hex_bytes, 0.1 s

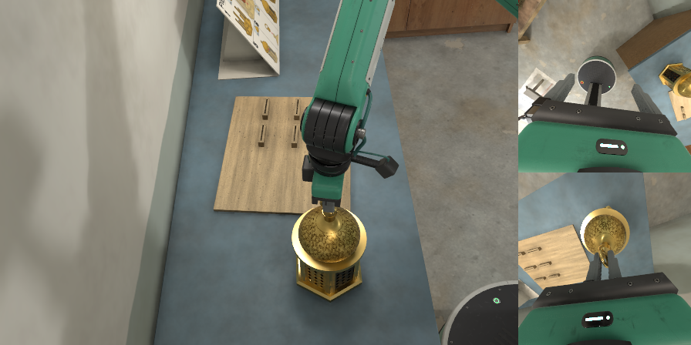R 53 747 480, 0 100 1, -21 1 -98, 13. L 302 626 89, 0 100 0, -65 0 76, 110. Base. Camera 1026, -8 80 59, 99 10 0

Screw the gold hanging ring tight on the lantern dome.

8037FD8008027FB8CFE34800800800800800800000800800800
